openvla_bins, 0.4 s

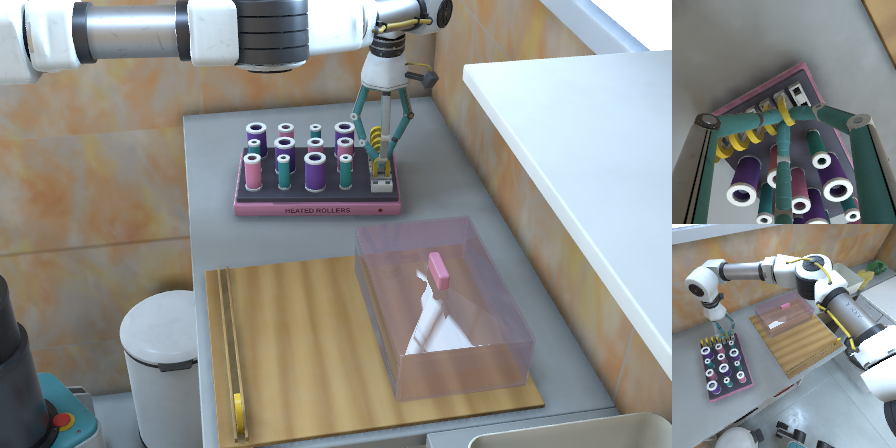R 80 -119 1495, -2 82 57, -85 29 -44, 7, tips 0 -8 199, 11 7 200, -7 3 199. Base. Camera 1678, 0 -82 -58

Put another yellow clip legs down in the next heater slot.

128 128 128 128 128 128 8 128 126 128 134 131 130 125 128 129 128 128 128
